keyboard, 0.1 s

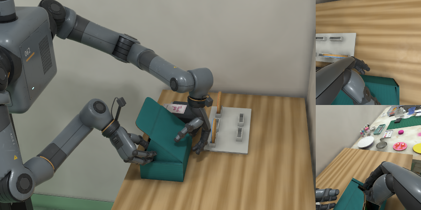R -62 887 1251, 75 56 34, 13 38 -91, 5, tips 17 31 124, 24 52 125, 6 54 126, -13 41 62. L 59 897 1309, -60 72 -35, -63 -69 -36, 85, tips 17 4 124, 28 -97 125, 6 -98 124, -13 -40 66. Base. Camera 1781, -2 50 87, 100 4 0

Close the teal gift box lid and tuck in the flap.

R> x5 L> f1 s1
